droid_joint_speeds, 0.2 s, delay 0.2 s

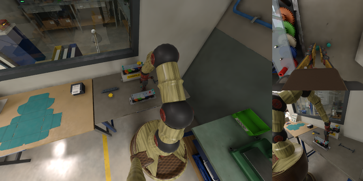R joints 9 19 38 91 0 32 -97, 566 -84 38, 0 0 -100, 100 -3 0, 13. Torso joints 273. Base. Camera 47 169 891, 51 -17 -84, -31 -95 0

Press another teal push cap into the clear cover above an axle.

[-0.21, -0.41, -0.05, 0.31, 0.00, 0.15, 0.21, 1.00, 0.000, 0.000, 0.000, 0.00]
